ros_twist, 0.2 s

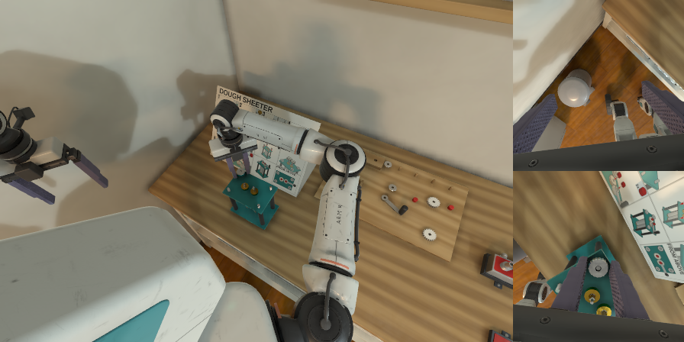R 525 -201 176, 0 0 -100, 0 -100 0, 34. L 509 222 348, 0 0 -100, 0 -100 0, 128. Base. Camera 44 -180 890, 54 -8 -84, -30 -95 -10

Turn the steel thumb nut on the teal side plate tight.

right_twist: {linear: {x: 0.000, y: 0.000, z: 0.000}, angular: {x: -0.04, y: -0.02, z: 1.98}}
right_gripper: {position: 0.034}
left_twist: {linear: {x: 0.000, y: 0.000, z: 0.000}, angular: {x: 0.00, y: 0.00, z: 0.00}}
left_gripper: {position: 0.128}
cmd_vel: {linear: {x: 0.000, y: 0.000}, angular: {z: 0.00}}
